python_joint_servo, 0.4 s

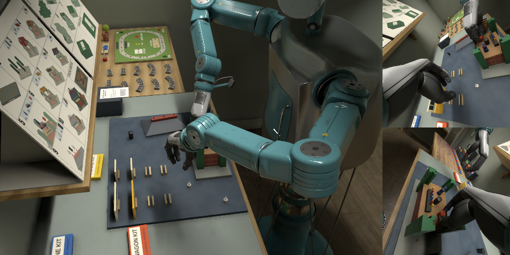R joints 105 41 -119 131 50 -38 48, 371 -63 98, 1 0 -100, 50 87 1, 3, tips 17 33 124, 16 59 125, 7 45 63. L joints 105 58 -105 114 94 -40 -5, 470 164 163, 3 -5 -100, -52 85 -6, 25, tips 15 -27 124, 22 -67 125, 5 -67 125. Torso joints 328. Base. Camera 562 1007 915, -12 -80 -60, -99 15 -1
right.servo_j([1.840, 0.710, -2.082, 2.278, 0.880, -0.667, 0.843])
right.gripper.move(0.003)
right.move_thumb(0.017, 0.033, 0.124)
right.move_index(0.016, 0.059, 0.125)
right.move_middle(0.007, 0.045, 0.063)
left.servo_j([1.824, 1.006, -1.837, 1.985, 1.642, -0.706, -0.090])
left.gripper.move(0.025)
left.move_thumb(0.015, -0.027, 0.124)
left.move_index(0.022, -0.067, 0.125)
left.move_middle(0.005, -0.067, 0.125)
torso.move(0.328)
base.move(0.000, 0.000, 0.000)

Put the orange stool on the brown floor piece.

right.servo_j([1.843, 0.710, -2.081, 2.279, 0.883, -0.668, 0.842])
right.gripper.move(0.007)
right.move_thumb(0.017, 0.031, 0.124)
right.move_index(0.016, 0.062, 0.125)
left.servo_j([1.821, 0.945, -1.859, 1.945, 1.379, -0.688, 0.317])
left.gripper.move(0.014)
left.move_thumb(0.016, -0.037, 0.122)
left.move_index(0.021, -0.061, 0.124)
left.move_middle(0.005, -0.062, 0.124)
